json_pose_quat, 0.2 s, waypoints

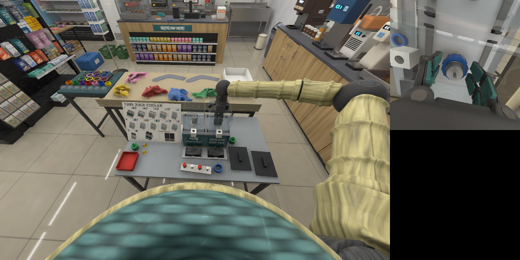R 745 -137 222, 0 0 -100, 100 -10 0, 64. Base. Head 1 50. Camera 127 1 846, 64 2 -77, 3 -100 0
{"arm": {"position": [0.745, -0.137, 0.222], "rotation": [0.001, 0.740, 0.672, -0.002], "gripper": 0.064}, "base": [0.000, 0.000, 0.000], "head": [0.025, 0.879]}

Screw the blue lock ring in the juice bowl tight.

{"arm": {"position": [0.744, -0.138, 0.221], "rotation": [0.000, 0.407, 0.914, -0.003]}}
